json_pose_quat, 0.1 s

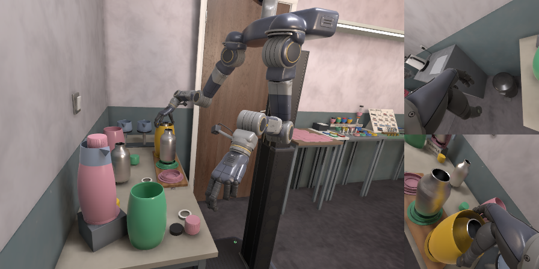R 383 -563 239, 6 0 -100, 88 48 5, 96, tips 15 -20 118, 22 111 122, 4 109 122, -12 105 121, -27 102 103. L 339 419 291, -1 0 -100, -78 -63 1, 58, tips 15 -10 124, 24 -84 125, 6 -84 125, -10 -40 66, -21 -39 59. Base. Camera 554 906 635, -28 -92 -29, -96 27 8
{"right": {"position": [0.383, -0.563, 0.239], "rotation": [0.025, 0.510, 0.860, 0.017], "gripper": 0.096, "thumb": [0.015, -0.020, 0.118], "index": [0.022, 0.111, 0.122], "middle": [0.004, 0.109, 0.122], "ring": [-0.012, 0.105, 0.121], "little": [-0.027, 0.102, 0.103]}, "left": {"position": [0.339, 0.419, 0.291], "rotation": [0.002, 0.902, -0.432, -0.003], "gripper": 0.058, "thumb": [0.015, -0.010, 0.124], "index": [0.024, -0.084, 0.125], "middle": [0.006, -0.084, 0.125], "ring": [-0.010, -0.040, 0.066], "little": [-0.021, -0.039, 0.059]}, "base": [0.000, 0.000, 0.000]}

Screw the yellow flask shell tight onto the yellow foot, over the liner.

{"right": {"position": [0.384, -0.563, 0.237], "rotation": [0.029, 0.660, 0.751, 0.011], "thumb": [0.016, -0.017, 0.120], "index": [0.021, 0.108, 0.123], "ring": [-0.012, 0.105, 0.122], "little": [-0.028, 0.104, 0.102]}, "left": {"rotation": [0.002, 0.902, -0.432, -0.002], "gripper": 0.059, "index": [0.024, -0.083, 0.125], "ring": [-0.010, -0.041, 0.066], "little": [-0.021, -0.039, 0.060]}}
